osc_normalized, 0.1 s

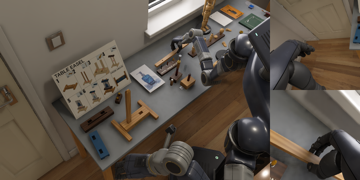R 359 -643 48, 0 0 -100, 79 -61 0, 18, tips 15 29 124, 25 62 125, 7 63 125, -9 40 58, -21 40 53. L 421 363 428, 0 0 -100, -100 0 0, 96, tips 15 12 123, 21 -106 124, 4 -106 125, -13 -107 122, -28 -104 102. Base. Camera 363 648 1268, 13 -59 -80, -98 -21 0

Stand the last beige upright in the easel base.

[-0.002, -0.001, 0.009, 0.000, 0.000, 0.000, 0.93, 0.000, 0.000, 0.000, 0.000, 0.000, 0.000, 0.000, 0.000, 0.000, 0.000, 0.000, 0.000, 0.000, 0.000, 0.000, 0.000, 0.000, 0.000, 0.000, 0.000, 0.000, -1.00, 0.000, 0.000, 0.000, 0.000, 0.000, 0.000, 0.000, 0.000, 0.000, 0.000, 0.000, 0.000, 0.000, 0.000, 0.000, 0.000, 0.000, 0.000]
